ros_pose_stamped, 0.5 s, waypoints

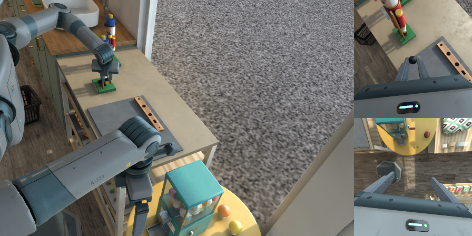R 408 -496 483, 0 0 -100, 0 -100 0, 128. L 498 421 204, 12 41 -91, 96 -28 0, 26. Base. Camera 284 -872 1168, 35 66 -67, 93 -33 16
right_pose: {position: {x: 0.4078, y: -0.4955, z: 0.4825}, orientation: {x: -1.000, y: 0.000, z: 0.001, w: 0.001}}
right_gripper: {position: 0.1280}
left_pose: {position: {x: 0.4977, y: 0.4214, z: 0.2044}, orientation: {x: -0.781, y: -0.586, z: -0.173, w: 0.131}}
left_gripper: {position: 0.0264}
base: {forward: 0.0000, left: 0.0000, turn_left: 0.000}

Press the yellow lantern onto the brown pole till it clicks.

right_pose: {position: {x: 0.4078, y: -0.4954, z: 0.4826}, orientation: {x: -1.000, y: 0.000, z: 0.000, w: 0.001}}
left_pose: {position: {x: 0.4979, y: 0.5358, z: 0.2690}, orientation: {x: -0.781, y: -0.586, z: -0.174, w: 0.131}}
left_gripper: {position: 0.0005}
